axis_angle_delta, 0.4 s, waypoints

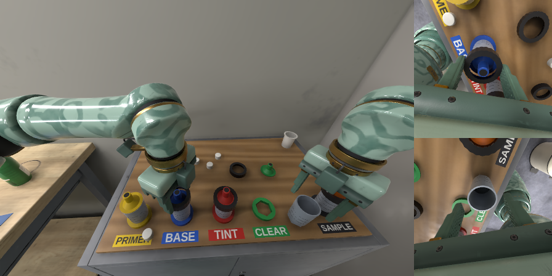R 328 -257 109, -5 7 -100, -86 -50 1, 68. L 357 54 111, 0 0 -100, 87 -50 0, 59. Base. Camera 180 -5 418, 79 -4 -62, -6 -100 0

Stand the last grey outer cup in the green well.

right position: 0.0 0.1 0.1; rotation: 0.00 -0.15 -0.99 0.6
left position: 0.1 0.0 -0.7; gripper: 4.9
base: 0.0 0.0 0.0
